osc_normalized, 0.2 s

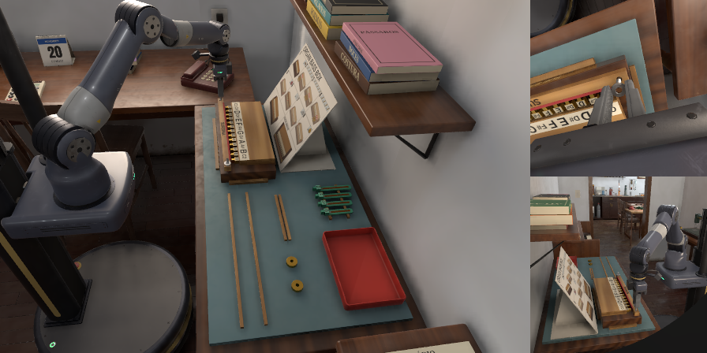R 466 458 116, 0 -1 -100, 0 100 -1, 21. Base. Camera 444 -788 830, 12 72 -68, 99 -13 4

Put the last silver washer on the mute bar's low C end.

[-0.008, -0.002, -0.022, 0.000, 0.000, 0.000, 1.00, 0.000, 0.000, 0.000]
